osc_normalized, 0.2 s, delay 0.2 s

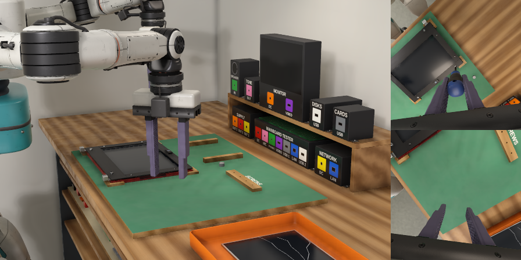R 394 -332 98, 0 0 -100, 82 -57 0, 50. L 478 132 188, 0 0 -100, 44 90 0, 31. Base. Camera 112 -1463 489, 28 93 -25, 96 -29 -2

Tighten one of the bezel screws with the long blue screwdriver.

[0.000, 0.000, 0.000, 0.000, 0.000, 0.000, 0.22, 0.000, -0.002, 0.031, 0.000, 0.000, 0.000, 0.99, 0.000, 0.000, 0.000]
